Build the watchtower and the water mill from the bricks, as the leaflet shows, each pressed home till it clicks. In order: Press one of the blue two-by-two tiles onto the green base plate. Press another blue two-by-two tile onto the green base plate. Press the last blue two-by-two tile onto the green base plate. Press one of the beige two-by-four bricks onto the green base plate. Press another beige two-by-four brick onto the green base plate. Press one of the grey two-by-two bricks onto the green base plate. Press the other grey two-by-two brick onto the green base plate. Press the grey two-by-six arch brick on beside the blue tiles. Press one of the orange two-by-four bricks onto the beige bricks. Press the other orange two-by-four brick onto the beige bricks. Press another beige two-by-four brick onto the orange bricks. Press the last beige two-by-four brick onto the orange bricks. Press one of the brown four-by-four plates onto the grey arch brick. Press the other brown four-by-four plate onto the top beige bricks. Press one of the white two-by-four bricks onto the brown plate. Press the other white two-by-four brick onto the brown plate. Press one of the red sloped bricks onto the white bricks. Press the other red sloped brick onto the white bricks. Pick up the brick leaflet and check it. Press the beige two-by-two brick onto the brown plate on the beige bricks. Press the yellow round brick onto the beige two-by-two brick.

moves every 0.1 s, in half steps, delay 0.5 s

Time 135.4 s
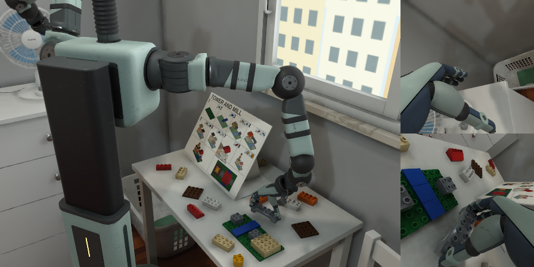C526 R548686491500600500435500576081t513488603i518592603m504592604r489586602e556573485 L359581609500600499459499409081t513510603i518411604m503410605r489410602e394501568

hold
hold
R498500501500500500500
hold
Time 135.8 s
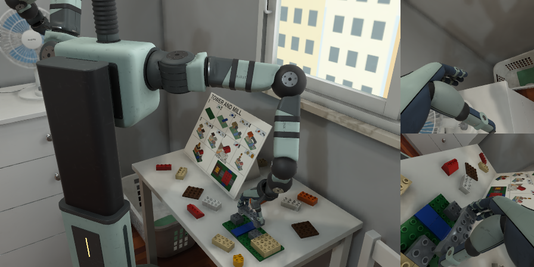C526 R534682482500600500447500585081t513488603i518592603m504592604r490586602e555573480 L359581610500600499458499409081t513510603i518411604m503410605r489410602e394501568

R497504499498502501500
R497514499497502503500
R497516499497502503500
R499512498498502501500
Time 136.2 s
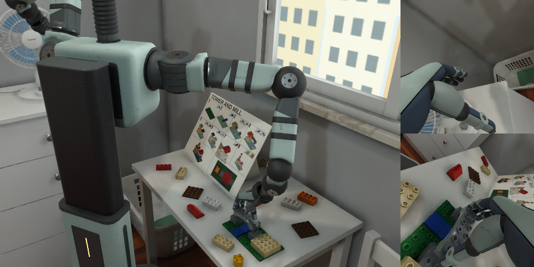C526 R533682480500600500446500584081t513488603i518592603m504592604r490586602e555573479 L359581610500600499458499409081t513510603i518411604m503410605r489410602e394501568

R500506500
hold
Rt500525504i498484504
hold
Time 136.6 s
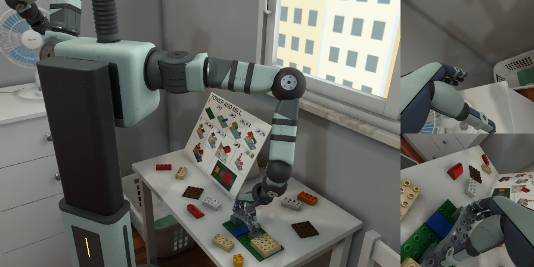C526 R533685480499600498448501585081t513488603i518592603m504592604r490586602e555574477 L359581610500600499458499409081t513510603i518411604m503410605r489410602e394501568

hold
R500506500t501539503i498476505m499486502r502498500
R500514500t501546501i498473505m500484502r502497501
R500518500t502547501i498472505
R499520498t502548501i499472505m500486502r500496501
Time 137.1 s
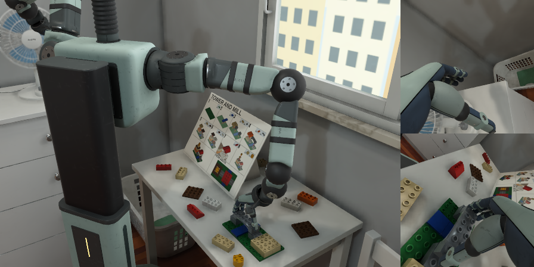C526 R533685480499600498448501585081t512488603i518592603m504591604r490586602e554574477 L359581610500600499458499409081t513510603i518411604m503410605r489410602e394501568

R500522500r500494501
R502522499
Rm500487501r501498500
Rr501502500
Rt502548502i500474505r501503499
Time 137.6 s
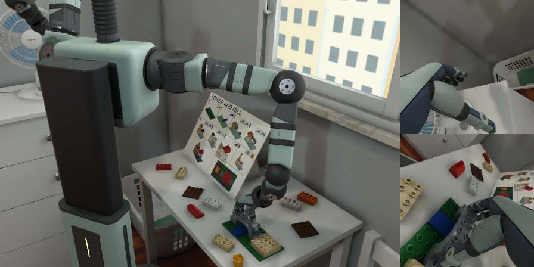C526 R532686480499600498448501585081t512487602i517591603m504591604r490585602e554574474 L359581610500600499458500409081t513510603i518411604m503410605r489410602e394501568

R501508497t501522505i500488504m500494501r500501500
R501490497t500499500i500499500m500500501r500499500
R502486499i499500500m500501500
Rt500498499r500500501
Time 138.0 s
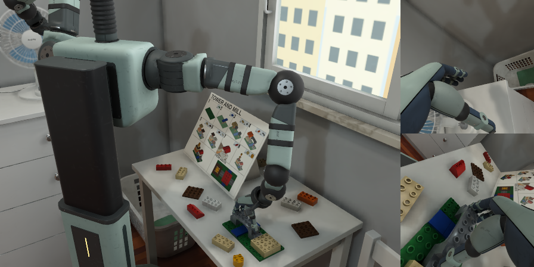C526 R532687480499600498448501586081t511486602i517591603m503590604r489582603e554575474 L358581610500600499458500409081t513510603i518411604m503410605r489410602e394501568

Ri500501499m500501499r500501500
Rt500498499i500502499m500502499r500502500
R497496497t500495497i501506496m500505496r500508499
R497496499i501509495m500506496r501513496
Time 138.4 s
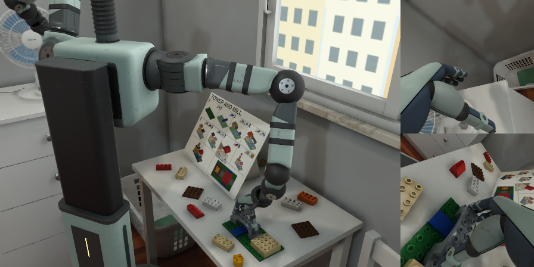C526 R533686480499600497448502585081t512485602i518592603m503591605r488582603e555574478 L359581610500600499459499409081t513510603i518411604m503410605r489410602e394501568

R498492501t501497498m500504497r501512495
R498486501r501509495
R497474499i500504497m500501500
R497464499
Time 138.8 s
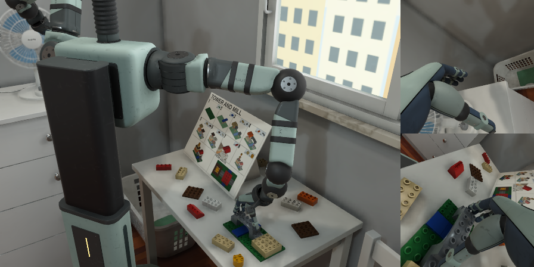C526 R533685480499600498448501585081t512483601i517591603m503593604r488583603e555574478 L359581610500600500458500409081t513510603i518411604m503410605r489410602e394501568

R497470499t500501499
R498486501t500501500
hold
hold
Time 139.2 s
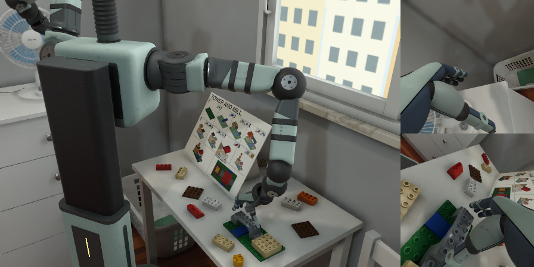C526 R533683480499600498448501585081t512480599i518597601m503597600r489597598e556573481 L359581610500600499458499409081t513510603i518411604m503410605r489410602e394501568

hold
Ri501502498
Rt500502501i501498500m500498501r500492503
Rt500505503i502495502m501496503r500466501
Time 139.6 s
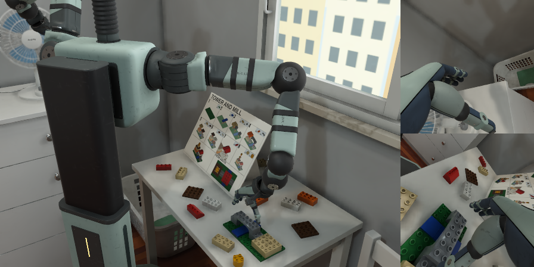C526 R533678480499600498448501585081t513481599i517597601m503598600r489599597e556571485 L359581610500600499458499409081t513510603i518411604m503410605r489410602e394501568

Rt500507504i502494502m502493504r501442481
Rt500507504m502493504r502445460
Ri501500500r501468459
hold
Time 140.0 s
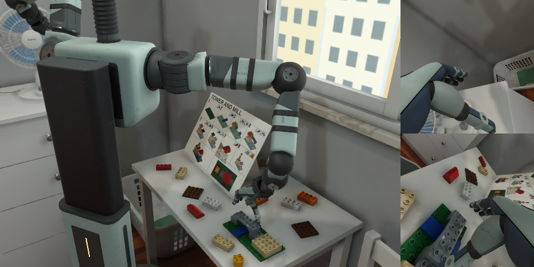C526 R533678480499600498448501585081t512481599i518595602m503598600r489597598e556571485 L359581610500600499458499409081t513510603i518411604m503410605r489410602e394501568

Rr501499491
Rt500503501i500501500r501500496
R508500504500504500500t500508501i500497500m500496500
R521502512500510500500t500511501i500493500m500493500
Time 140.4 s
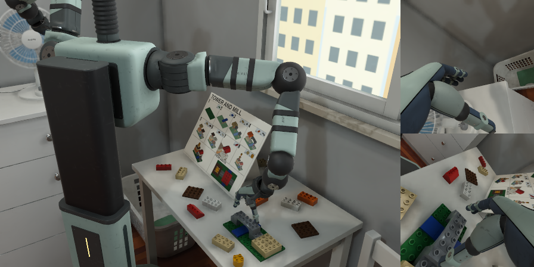C526 R533678480499600498448501585081t512489603i519586605m505591605r491535566e556571485 L359581610500600499458499409081t513510603i518411604m503410605r489410602e394501568

R539504524500518500500t500511500i500490500m500490500
R552504532500526500500t500510500i500490500m500489500
R557504537501532497500t500505500i500490500m500488500
R555506535501536497500t500506500i500495500m500490500
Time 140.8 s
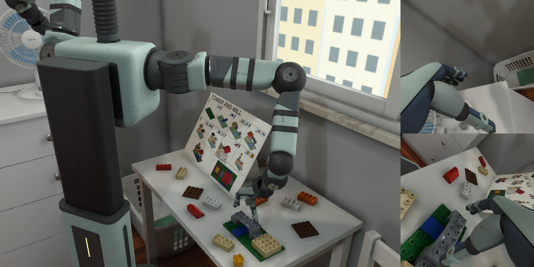C526 R533678481499600498449501586081t512492604i520586605m505589605r492534556e556571485 L359581610500600499458499409081t513510603i518411604m503410605r489410602e394501568

R552506534500536500500t500505500i500495500m500495500
R552504532500536500500t500503500i500499500m500499500
R549504531499536498500t501510500i500495500m500497500r500500499
R547504529499536498500t500501500i500499500m500498500r499500500
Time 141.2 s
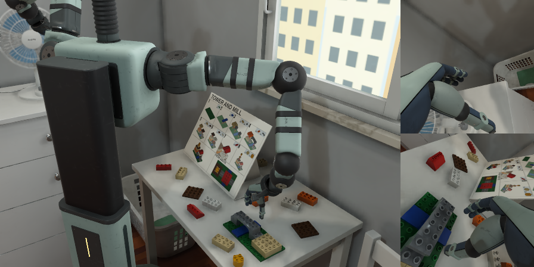C526 R544679487499600498465501594058t512504604i520574605m505576605r492534555e556570483 L359581610500600499458499409081t513510603i518411604m503410605r489410602e394501568

R547504529502538499500t500506500i500496500m500496500
R547504529502536499500t500496500i500501500m501500500r500500501
R544504528499536498500t500497500m500501500
R547504531499536498500m500501500
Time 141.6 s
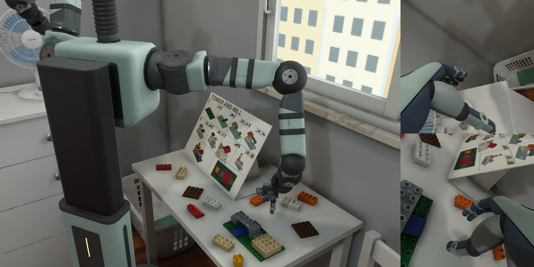C526 R556681494499600498492502600048t513510604i519570605m505571605r492534555e556570482 L359581610500600499458499409081t513510603i518411604m503410605r489410602e394501568

R547504531500536500500
R549504531500536500500
R549504531502536499500e496502487
R552504534501536497500e495506483
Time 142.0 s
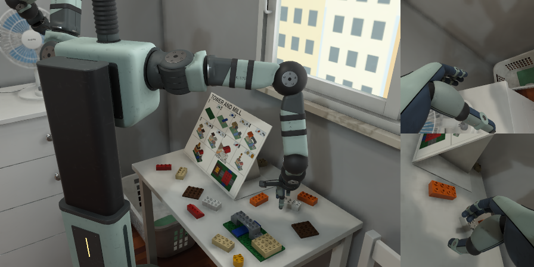C526 R566682501499600499520501598045t513511605i519568605m506569605r492534556e556570481 L359581610500600499458499409081t513510603i518411604m503410605r489410602e394501568

R555504535499534498500
R557504537500534500500
R552502532500528500500e498518501
R543502524499520498500e503512524
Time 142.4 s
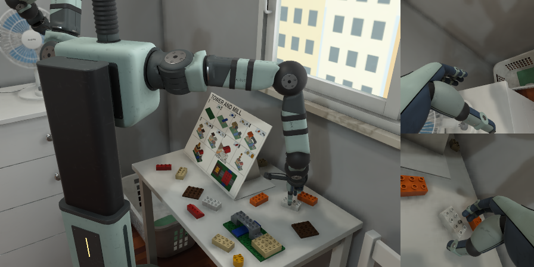C526 R578683508499600500546500589047t513509605i519569605m505569605r492534556e555570479 L359581610500600499458499409081t513510603i518411604m503410605r489410602e394501568

R526500517499512498500
R509500508500506500500
hold
hold
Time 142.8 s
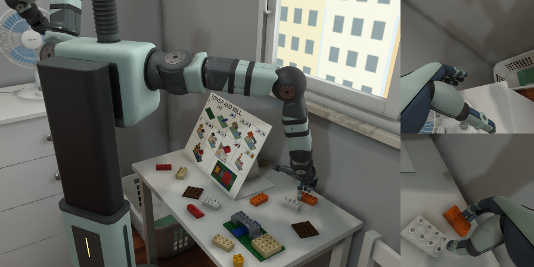C526 R590685515500600500566500575047t513509605i519569605m505569605r492534556e555573477 L359581610500600499458499409081t513510603i518411604m503410605r489410602e394501568

hold
hold
R495506510t500502500i500498500m500498500
R491516519500498500500t500504500r500500499
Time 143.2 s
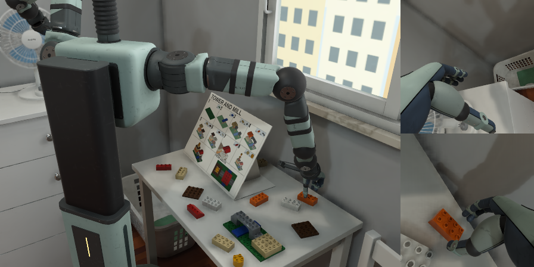C526 R594685517500600500570500571047t513509605i519569605m505569605r492534556e555574480 L359581610500600499458499409081t513510603i518411604m503410605r489410602e394501568

R493528517t501511499i500495500m500495499r500500498
R496530508t500501500i500499500m500499500r500500499
R498520501
R497506499r500500501
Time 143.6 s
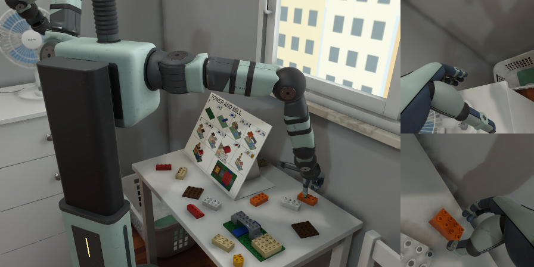C526 R593686518500600500570500571047t513509605i519569605m505569605r492534556e556574482 L359581609500600499458500409081t513510603i518411604m503410605r489410602e394501568

hold
hold
Rt500502500i500498500m500498500
R499500498t500505500i500495500m500495500
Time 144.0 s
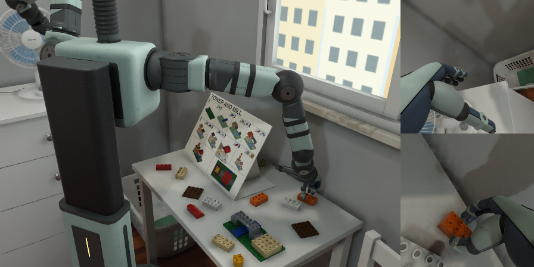C526 R593692520500600500569500572040t513514604i519566605m505567605r492534555e556579489 L359581610500600499458499409081t513510603i518411604m503410605r489410602e394501568

R499502498
Rt500505500i500495500m500495500
Rt500504500i500495500m500495500
Rt500504500i500495500m500495500
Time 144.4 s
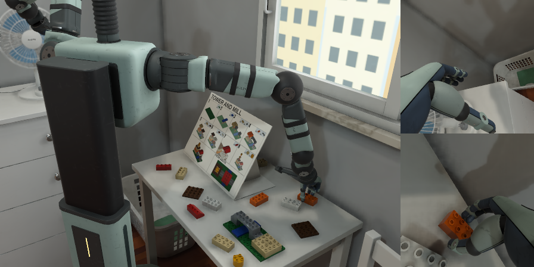C526 R593692520500600500569500572042t513512605i519567605m505567605r492534555e556579489 L359581610500600499458500409081t513510603i518411604m503410605r489410602e394501568

Rt500504500i500495500m500495500
Rt500504499i500499499m500499499
R497494499t501512497i500496499m500496498r500500498
R497478499499498498500t501519495i499493498m500493497
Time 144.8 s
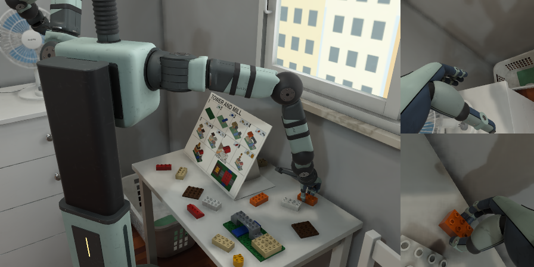C526 R593692520500600500569500572031t513517605i519561605m505561605r492534555e556580490 L359581610500600499458499409081t513510603i518411604m503410605r489410602e394501568

R496462495499494498500t502520495i499490498m499491497r500500497
R491464490500492500500t501519495i499489498m499490497e495472451
R486476483500490500500r500500498e492486446
R484480482500488500500m500490497r500500498e492494448
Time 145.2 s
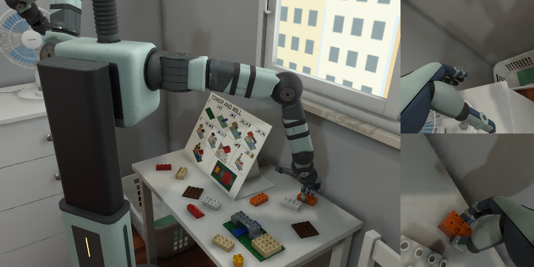C526 R593692520500600500569500572028t513518604i520559605m505559605r492534555e556579489 L359581610500600499458499409081t513510603i518411604m503410605r489410602e394501568

R485482484500488500500r500500498e493490458
R483484484501490502500e497484476
R483484484501490502500i499490497r500500498
R476484470500482500500
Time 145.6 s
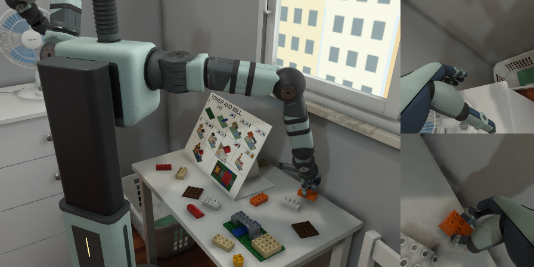C526 R592686518500600500565500576026t513520604i520559606m505559605r492534552e555574480 L359581610500600499459499409081t513510603i518411604m503410605r489410602e393500568

R465488448499472498500
R456492434500464500500t502520494r500501498
R454496433500462500500
R458498438500462500500
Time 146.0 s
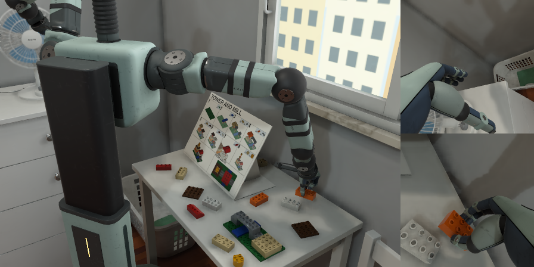C526 R588682515500600500559500581026t513520604i520558606m505559605r492534550e554571475 L359581609500600499458499409081t513510603i518411604m503410605r489410602e394500568

R458500440500462500500
R459500442500462500500r500501499
R459500444500462500500
R459498444500462500500
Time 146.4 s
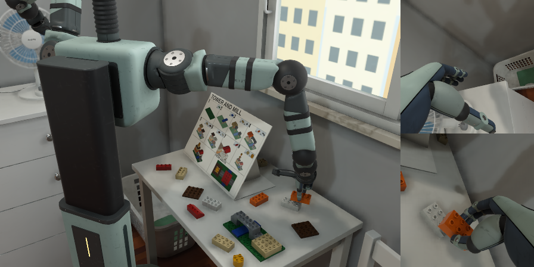C526 R580681503500600499537501593026t513520604i520558605m505559605r492535548e555569477 L359581610500600499458499409081t513510603i518411604m503410605r489410602e393500568

R459498442500462500500
R456500440500462500500
R457500442500464500500
R456498438500464500500
